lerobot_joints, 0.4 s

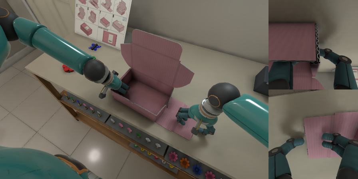R joints 94 76 -74 110 89 -74 -29, 485 -233 770, 0 8 -100, 9 99 8, 44, tips 0 -31 130, 12 30 130, -12 30 130. L joints 114 61 -98 122 56 -65 0, 517 115 778, 44 -6 -90, 14 99 1, 4, tips 0 13 129, 12 -9 129, -12 -7 130. Torso joints 375. Base. Camera 206 -155 1320, 49 31 -81, 48 -87 -4
{"right_j1.pos": 94.0, "right_j2.pos": 75.8, "right_j3.pos": -74.1, "right_j4.pos": 110.3, "right_j5.pos": 89.3, "right_j6.pos": -74.3, "right_j7.pos": -28.8, "right_grip.pos": 35, "right_thumb_x.pos": 0.0, "right_thumb_y.pos": -31.4, "right_thumb_z.pos": 129.9, "right_index_x.pos": 11.5, "right_index_y.pos": 29.8, "right_index_z.pos": 130.3, "right_middle_x.pos": -11.5, "right_middle_y.pos": 29.6, "right_middle_z.pos": 130.2, "left_j1.pos": 114.1, "left_j2.pos": 61.1, "left_j3.pos": -98.3, "left_j4.pos": 121.9, "left_j5.pos": 55.8, "left_j6.pos": -64.7, "left_j7.pos": -0.3, "left_grip.pos": 3, "left_thumb_x.pos": 0.0, "left_thumb_y.pos": 13.3, "left_thumb_z.pos": 129.4, "left_index_x.pos": 11.5, "left_index_y.pos": -8.7, "left_index_z.pos": 129.2, "left_middle_x.pos": -11.5, "left_middle_y.pos": -7.4, "left_middle_z.pos": 130.0, "t1.pos": 374.5, "forward.pos": 0.0, "left.pos": 0.0, "turn_left.pos": 0.0}

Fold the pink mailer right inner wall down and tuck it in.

{"right_j1.pos": 92.9, "right_j2.pos": 75.1, "right_j3.pos": -74.5, "right_j4.pos": 109.3, "right_j5.pos": 88.2, "right_j6.pos": -73.2, "right_j7.pos": -29.2, "right_grip.pos": 35, "right_thumb_x.pos": 0.0, "right_thumb_y.pos": -32.0, "right_thumb_z.pos": 129.7, "right_index_x.pos": 11.5, "right_index_y.pos": 29.6, "right_index_z.pos": 130.2, "right_middle_x.pos": -11.5, "right_middle_y.pos": 29.4, "right_middle_z.pos": 130.2, "left_j1.pos": 114.0, "left_j2.pos": 60.9, "left_j3.pos": -98.4, "left_j4.pos": 121.6, "left_j5.pos": 55.9, "left_j6.pos": -64.7, "left_j7.pos": -0.3, "left_grip.pos": 0, "left_thumb_x.pos": 0.0, "left_thumb_y.pos": -1.6, "left_thumb_z.pos": 118.9, "left_index_x.pos": 11.5, "left_index_y.pos": -1.7, "left_index_z.pos": 125.6, "left_middle_x.pos": -11.5, "left_middle_y.pos": 6.6, "left_middle_z.pos": 122.7, "t1.pos": 374.4, "forward.pos": 0.2, "left.pos": 0.0, "turn_left.pos": 0.0}
